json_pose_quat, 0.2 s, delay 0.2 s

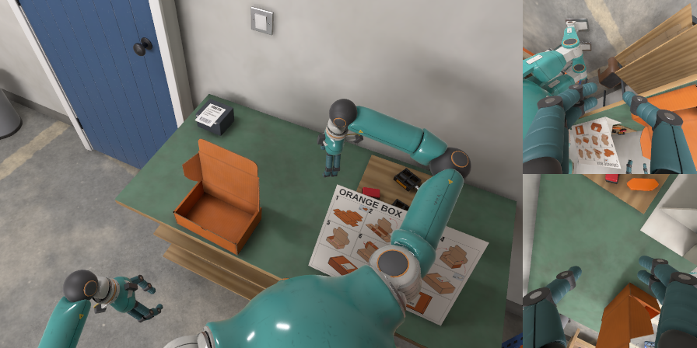R 505 -298 250, 16 -3 -99, -95 26 -16, 81, tips 0 -50 145, 12 49 147, -12 48 147. L 304 307 131, 1 -50 -87, 100 0 2, 36, tips 0 27 146, 12 -26 146, -12 -26 146. Base. Camera -144 170 1161, 58 -22 -79, -35 -94 1
{"right": {"position": [0.505, -0.298, 0.250], "rotation": [0.054, -0.607, 0.791, -0.059], "gripper": 0.081, "thumb": [0.000, -0.050, 0.145], "index": [0.012, 0.049, 0.147], "middle": [-0.012, 0.048, 0.147]}, "left": {"position": [0.304, 0.307, 0.131], "rotation": [0.187, 0.684, 0.682, -0.176], "gripper": 0.036, "thumb": [0.000, 0.027, 0.146], "index": [0.012, -0.026, 0.146], "middle": [-0.012, -0.026, 0.146]}, "base": [0.000, 0.000, 0.000]}

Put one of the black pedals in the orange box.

{"right": {"position": [0.510, -0.353, 0.224], "rotation": [0.042, -0.533, 0.844, -0.048], "gripper": 0.082, "middle": [-0.012, 0.049, 0.147]}, "left": {"position": [0.304, 0.308, 0.130], "thumb": [0.000, 0.028, 0.146], "index": [0.012, -0.025, 0.146], "middle": [-0.012, -0.025, 0.147]}}
